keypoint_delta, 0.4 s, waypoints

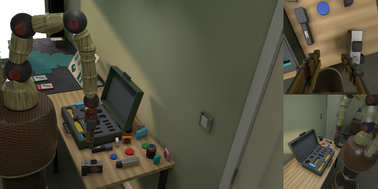R -181 1068 1326, 1 100 1, 21 1 -98, 52. Base. Camera 1209, 5 48 87, 99 -10 0

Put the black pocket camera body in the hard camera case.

R522520423503500497499499497 B500500500
